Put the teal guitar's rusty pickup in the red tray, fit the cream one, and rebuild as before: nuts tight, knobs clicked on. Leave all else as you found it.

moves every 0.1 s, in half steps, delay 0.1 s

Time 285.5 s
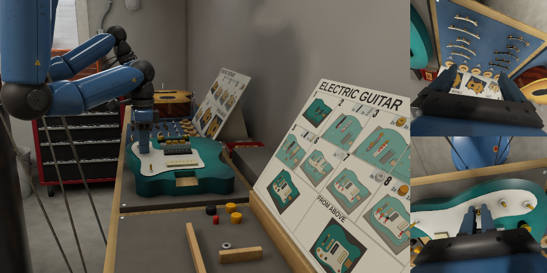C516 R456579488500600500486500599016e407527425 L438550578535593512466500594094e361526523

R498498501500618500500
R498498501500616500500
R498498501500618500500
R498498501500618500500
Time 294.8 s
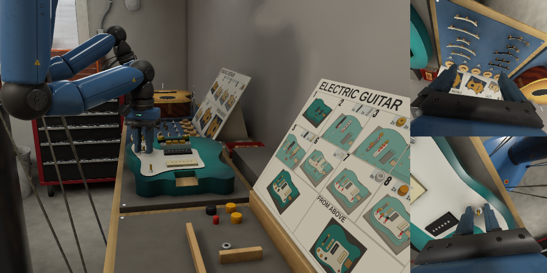C516 R455579488500600500401500510027e407527425 L438550578535593512466500594094e361526523

R500500500500388500500
R500500500500386500500
R500500500500386500500
R500500500500390500481
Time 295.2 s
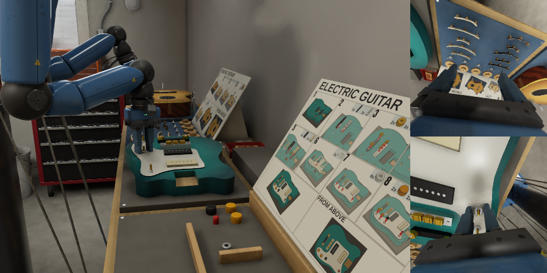C516 R455579488500600499428500431027e407527425 L438550578535593512466500594094e361526523

R500500500500426500500
R500500500500470500500
hold
hold
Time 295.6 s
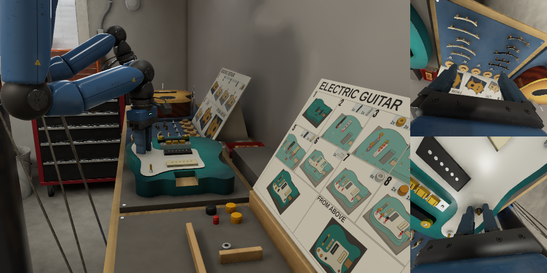C516 R455579488500600499465499406018e407527425 L438550578535593512466500594094e361526523

R500498500
R500498500502504499500
R500498500502540499500
R500498500500586500500
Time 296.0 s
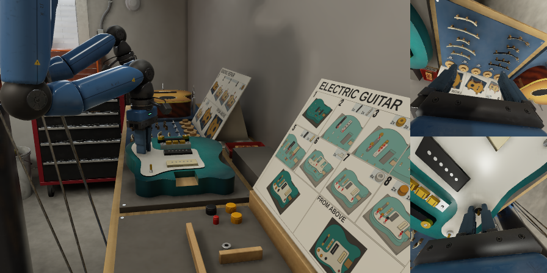C516 R455579488500600500460500408017e407527425 L438550578535593512466500594094e361526523

R500498500500608500500
R500498500500612500500
R500498500500614500500
R500498500500614500500
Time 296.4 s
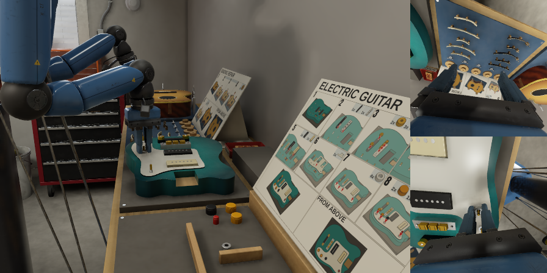C516 R456579488500600500406500465017e407527425 L438550578535593512466500594094e361526523

R500498500500614500500
R500498500500614500500
R500498500500614500500
R500498500500614500500
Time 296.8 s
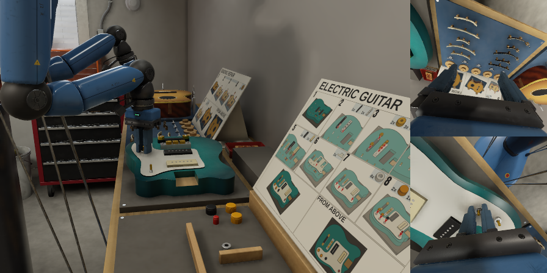C516 R456579488500600500413500550017e407527425 L438550578535593512466500594094e361526523

R498498501500614500500
R498498501500614500500
R498498501500614500500
R498498501500614500500
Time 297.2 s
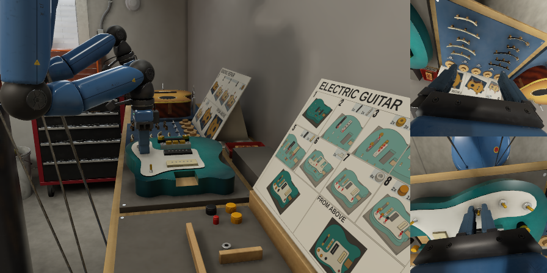C516 R456579488500600500482500598017e407527425 L438550578535593512466500594094e361526523

R498498501500612500500
R498498501500614500500
R498498501500614500500
R500498500500614500500
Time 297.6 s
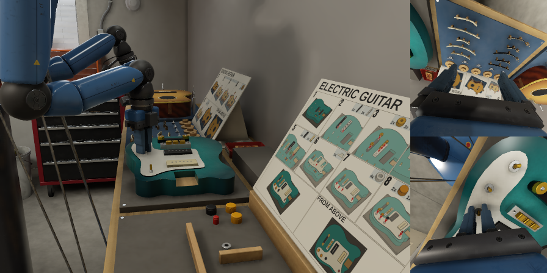C516 R455579488500600500563500577016e407527425 L438550578535593512466500594094e361526523

R500498500500614500500
R500498500500614500500
R499498498500590500500
R499500498500558500500
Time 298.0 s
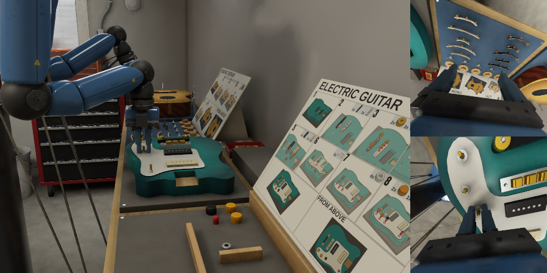C516 R456579488500600500600500505018e407527425 L438550578535593512466500594094e361526523

R499500498500542500500
R500500500500540500500
R500500500500538500500
R500500500500536500500
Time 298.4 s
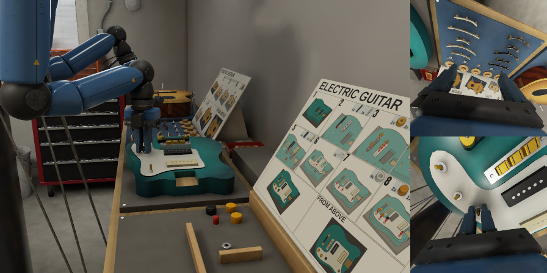C516 R456579488500600500596500472016e407527425 L438550578535593512466500594094e361526523

R500500500500526500500
R500500500500494500500
hold
hold
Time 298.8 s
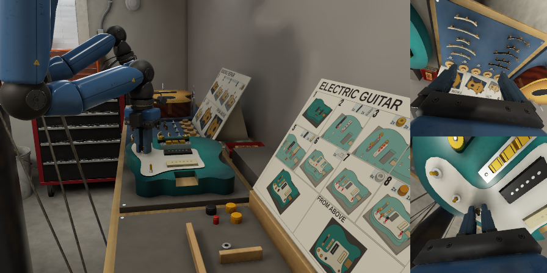C516 R456579488500600500594500465016e407527425 L438550578535593512466500594094e361526523

hold
hold
R500500500500500500511
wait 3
R500494500
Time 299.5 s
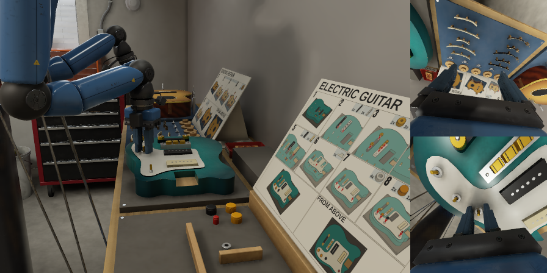C516 R456579488500600500594500465027e407527425 L438550578535593512466500594094e361526523

R500470500
R503446495500498500500
R514452477500488500500
R527472453498476501500
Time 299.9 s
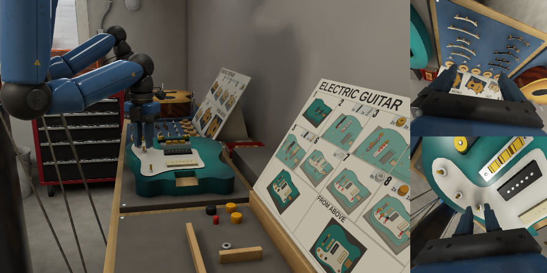C516 R456573487500600500594500466027e407527425 L438550578535593512466500594094e361526523

R540486428498460501500
R552494412500450500500
R555500404500450500500
R557500402499452498500
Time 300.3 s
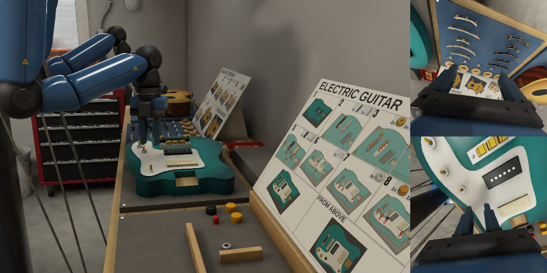C516 R464568473500600501600500493027e402527426 L438550578535593512466500594094e361526523

R555500404497452499500
R555500404497454499500
R557500404497454499500
R557500404497452499500
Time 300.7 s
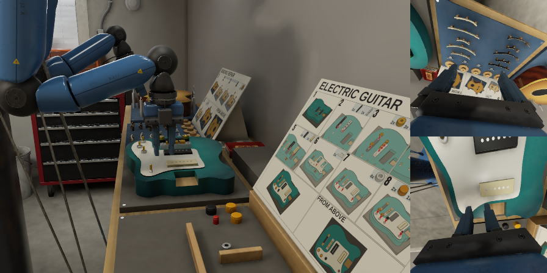C516 R477568452500600501596500529027e401527433 L438550578535593512466500594094e361526523

R557500402497452499500
R557502402497454499500
R557500404498454501500
R557500404498454501500
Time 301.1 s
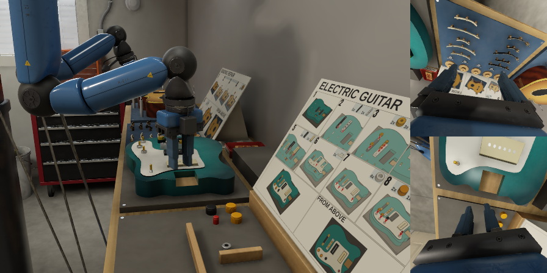C516 R489569431500600501580499560027e411528437 L438550578535593512466500594094e361526523

R557500404497454499500
R557502404497452499500
R557508404497448499500
R556520406499444498500
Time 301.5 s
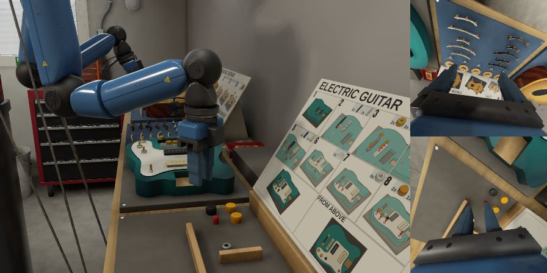C516 R501569410500600501553500585027e427528433 L438550578535593512466500594094e361526523

R548540420500444500500
R537558438498446501500
R522558464497458499500
R510548484497474499500
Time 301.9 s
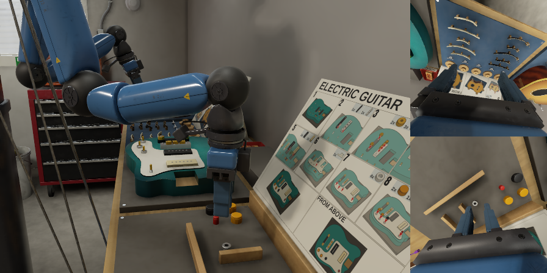C516 R511577392499600501514499599027e440525426 L438550578535593512466500594094e361526523

R503530497497486499500
R502512499499494498500
hold
hold
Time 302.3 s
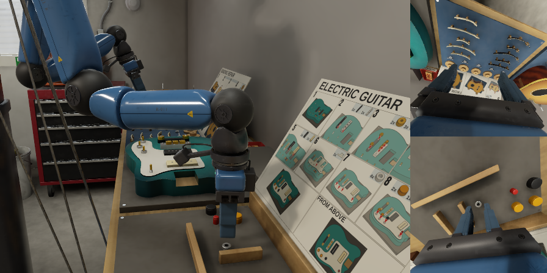C516 R513584390500600500501500600027e441524425 L438550578535593512466500594094e361526523

hold
hold
hold
R498518501
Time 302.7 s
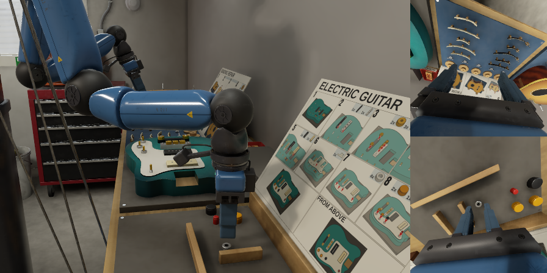C516 R513584390500600500501500600027e441524425 L438550578535593512466500594094e361526523

R500538500
R499540498
R499532498
R500520500498500501500
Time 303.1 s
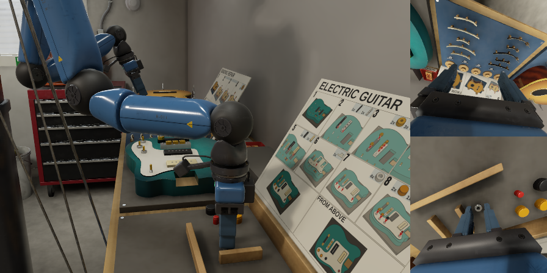C516 R513591390500600500501500600027e441524424 L438550578535593512466500594094e361526523

hold
hold
R498498501500500500481
hold
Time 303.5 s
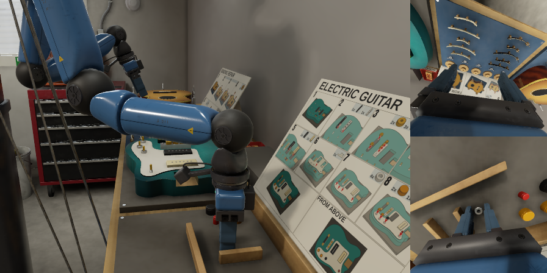C516 R513593390500600500501500600027e441524424 L438550578535593512466500594094e361526523

R500500500
hold
hold
hold
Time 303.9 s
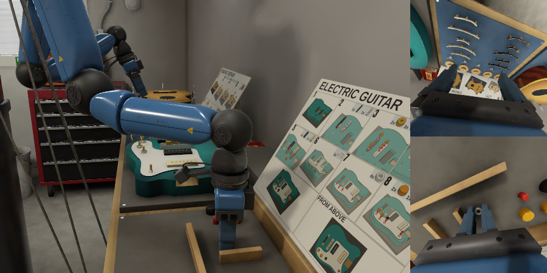C516 R513593390500600500501500600017e441524424 L438550578535593512466500594094e361526523

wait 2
R500476500
R500450500500492500500
R497426503500456500500
R492412509500416500500
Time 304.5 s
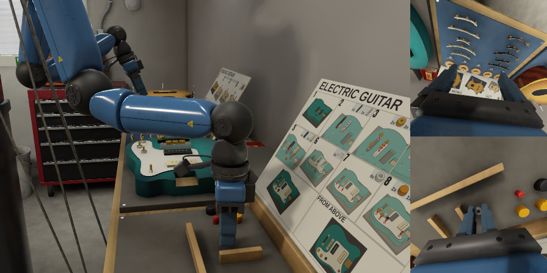C516 R513588390500600499499501600017e441524425 L438550578535593512466500594094e361526523

R484418522500398500500
R474434536501396502500
R461454550501396502500
R451472562501394502500
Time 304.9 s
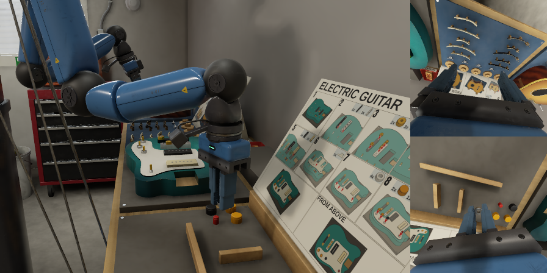C516 R509571395501600499434501575017e437526427 L438550578535593512466500594094e361526523

R442486575501394502500
R436496583501396502500
R435500586502398499500
R435500586502398499500
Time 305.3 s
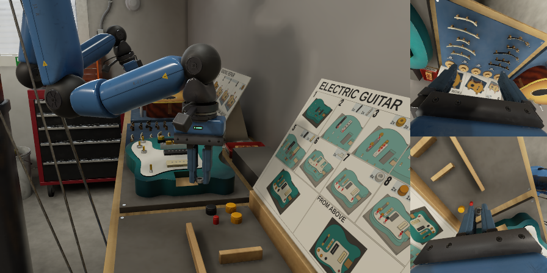C516 R497567410500600499400500505017e424528434 L438550578535593512466500594094e361526523

R433500587501398502500
R433502587501398502500
R435502586503398501500
R436500583503398501500
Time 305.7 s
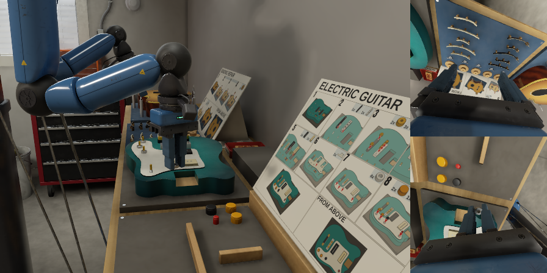C516 R483566429500600499425500433017e406528438 L438550578535593512466500594094e361526523

R438500581502404499500
R445502572502414499500
R463502550503440501500
R479500528503468501500
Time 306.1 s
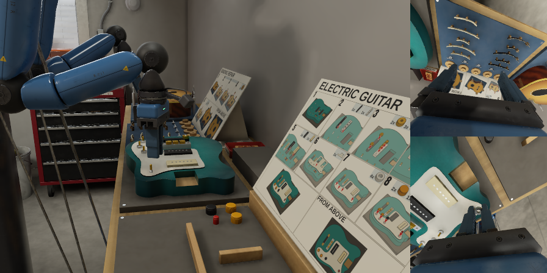C516 R470566447501600499488499401017e393525432 L438550578535593512466500594094e361526523

R491502511501486502500
hold
R501500502
hold
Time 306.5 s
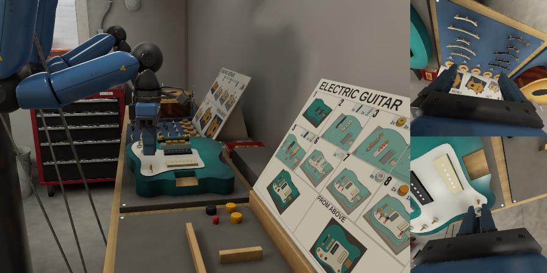C516 R467567450500600500504500400017e391525430 L438550578535593512466500594094e361526523

hold
hold
hold
hold
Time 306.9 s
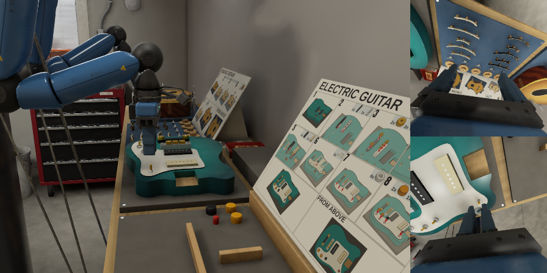C516 R467567451500600500504500400017e392525430 L438550578535593512466500594094e361526523

hold
R500524500
R501546497
R501540497
R500524500
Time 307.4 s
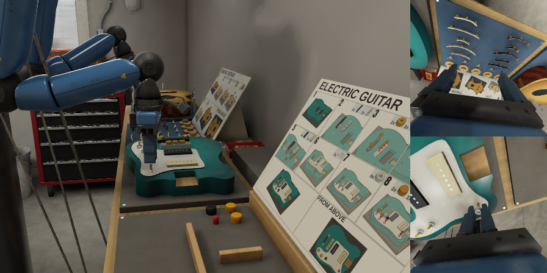C516 R467573450499600500504500400017e391525430 L438550578535593512466500594094e361526523

R500516500
R500516500
R500516500
R500514500502508499500
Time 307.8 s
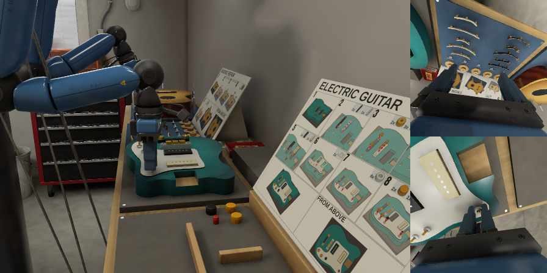C516 R467577450500600500504500400017e390525430 L438550578535593512466500594094e361526523

R500510500502548499500
R500504500500594500500
R500502500498614501500
R500502500500618500500
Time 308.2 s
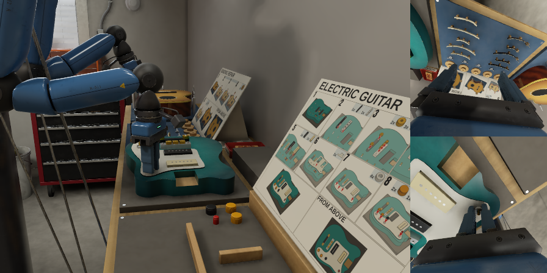C516 R467578450500600500458501409017e390524430 L438550578535593512466500594094e361525523

R500502500500618500500
R500502500500618500500
R500502500500618500500
R500502500500618500500
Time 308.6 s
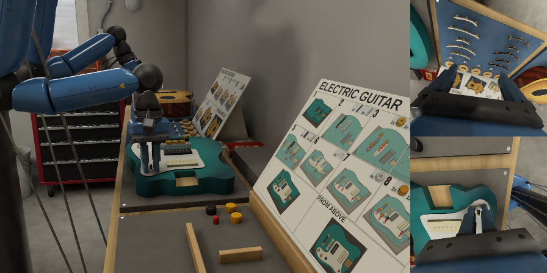C516 R467579450501600500403501477017e390524430 L438550578535593512466500594094e361526523

R500502500500618500500
R500502500500618500500
R500502500500618500500
R500502500501618502500
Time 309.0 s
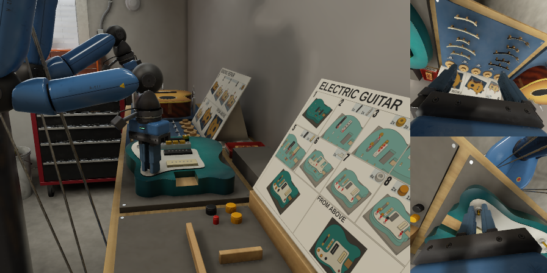C516 R467579450501600500421501561017e390524429 L438550578535593512466500594094e361526523

R500502500501620502500
R500502500500620500500
R500502500500618500500
R500502500500618500500
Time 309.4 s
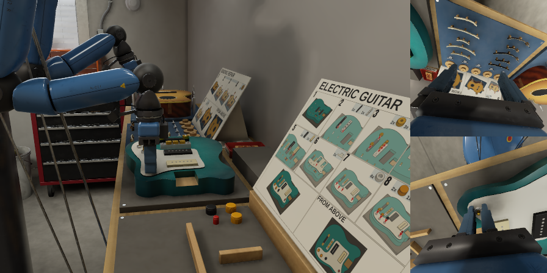C516 R467579450500600500498500600017e390525430 L438550578535593512466500594094e361526523

R500502500500620500500
R500502500500618500500
R500502500500618500500
R500502500500618500500
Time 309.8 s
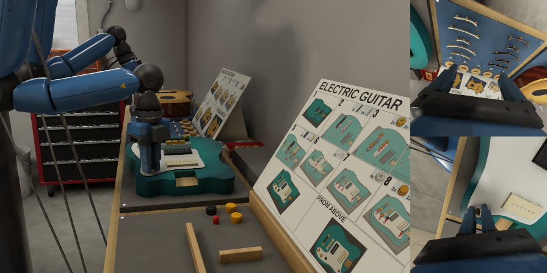C516 R467579450500600500577500564017e390525430 L438550578535593512466500594094e361526523

R500502500500618500500
R500502500500620500500
R500502500500620500500
R500502500500618500500
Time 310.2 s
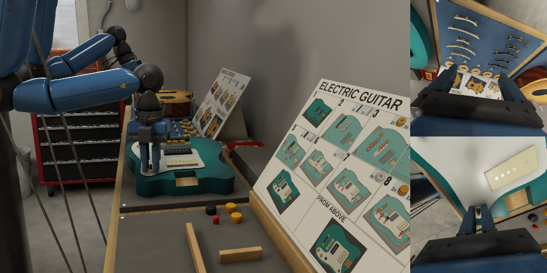C516 R467579450500600500598500479017e390525430 L438550578535593512466500594094e361526523

R500502500500618500500
R500502500500610500500
R500502500500568500500
R500502500500524500500
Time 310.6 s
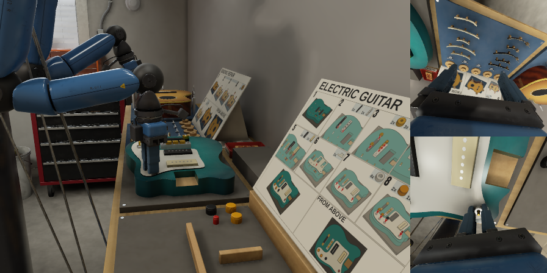C516 R467579450500600500552500415017e390525430 L438550578535593512466500594094e361526523

hold
hold
R500500500
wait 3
R500500500500500500510
hold
hold
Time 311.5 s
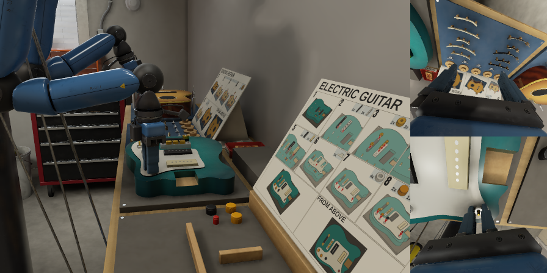C516 R467579450500600500548500412017e390525430 L438550578535593512466500594094e361526523

hold
R500500500500496500500
R500500500500460500500
R500500500500414500500
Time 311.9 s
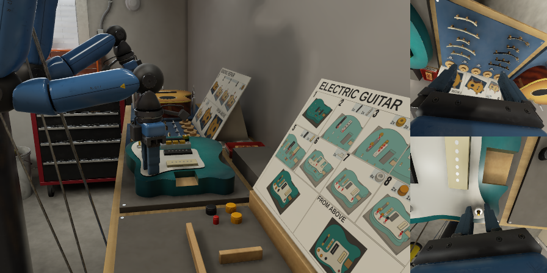C516 R467579450500600500549500413027e390525430 L438550578535593512466500594094e361526523

R498500501500390500500
R498500501500384500500
R500500500500382500500
R500500500500382500500
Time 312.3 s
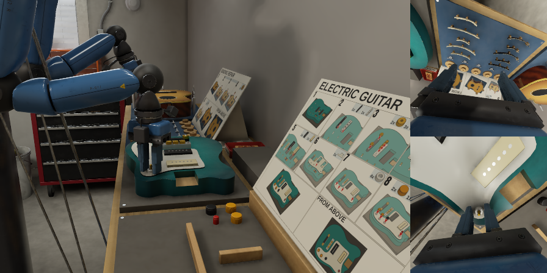C516 R467579450500600500595500470027e390524430 L438550578535593512466500594094e361526523

R500500500500382500500
R499498498500382500500
R499498498500382500500
R500500500500382500500
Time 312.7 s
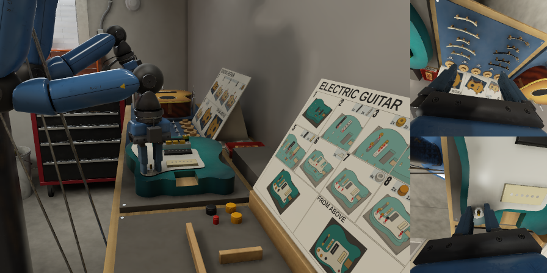C516 R467579450500600500583500556027e390524430 L438550578535593512466500594094e361526523

R500500500500382500500
R500500500500384500500
R500500500500384500500
R500500500500382500500
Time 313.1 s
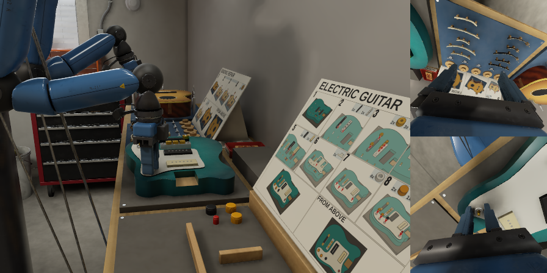C516 R467579450500600500508500600027e390524430 L438550578535593512466500594094e361526523

R500498500498382501500
R500498500498382501500
R500500500500382500500
R500500500500384500500
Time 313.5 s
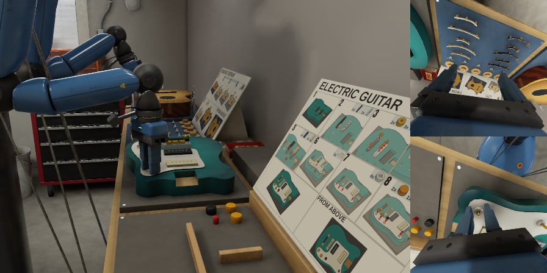C516 R467579450500600499427501568027e390524429 L438550578535593512466500594094e361526523

R500500500500384500500
R500498500500382500500
R500500500500382500500
R500500500500386500481
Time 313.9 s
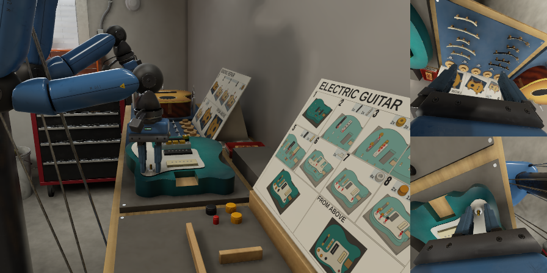C516 R467579450500600500401500485027e390524429 L438550578535593512466500594094e361526523

R500500500500422500500
R500498500500470500500
hold
R500500500500500500500
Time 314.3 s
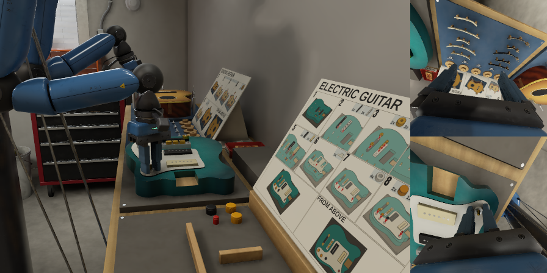C516 R467579450500600500425500434017e390524430 L438550578535593512466500594094e361526523

hold
R500500500500504500500
R500500500500540500500
R500500500500588500500
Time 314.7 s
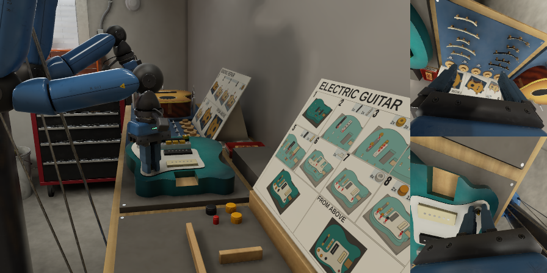C516 R467579450500600500422500438016e390524430 L438550578535593512466500594094e361526523

R500500500500612500500
R500500500500616500500
R500500500500616500500
R500500500500618500500
